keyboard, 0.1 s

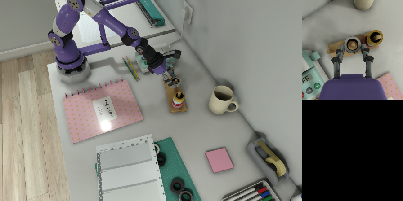R 91 679 599, 59 80 -8, -11 -1 -99, 44. Camera 768, 0 81 59, 100 0 0

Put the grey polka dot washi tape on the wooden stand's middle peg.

> a1 f9 i1 l2 x2
